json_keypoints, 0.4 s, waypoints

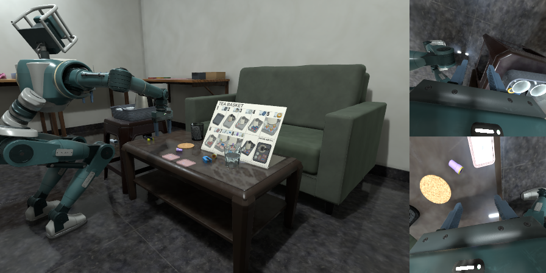R 344 -488 507, -1 0 -100, -98 18 1, 72. L 359 242 637, 0 0 -100, 99 -15 0, 45. Base. Camera -555 -1354 817, 81 53 -26, 55 -84 -1
{"right": {"points": [344.4, -488.2, 627.0, 389.1, -496.5, 506.7, 298.2, -479.7, 507.2]}, "left": {"points": [358.7, 241.5, 756.9, 390.9, 236.8, 636.9, 326.5, 246.3, 637.0]}, "base": [0.0, 0.0, 0.000]}

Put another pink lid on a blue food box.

{"right": {"points": [293.6, -579.0, 566.9, 338.4, -587.6, 446.7, 247.7, -570.2, 447.1]}}
